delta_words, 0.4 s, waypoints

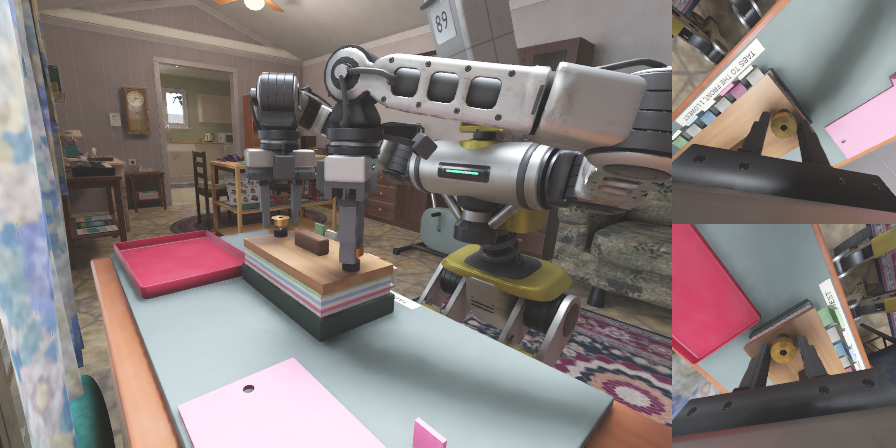R -93 140 583, 0 100 0, 94 0 34, 39. L 24 139 429, 0 100 0, -24 0 -97, 39. Base. Camera 255, 1 24 97, 100 -2 0

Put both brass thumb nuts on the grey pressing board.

R right 0 close 39 L right 0 close 39 B500500500
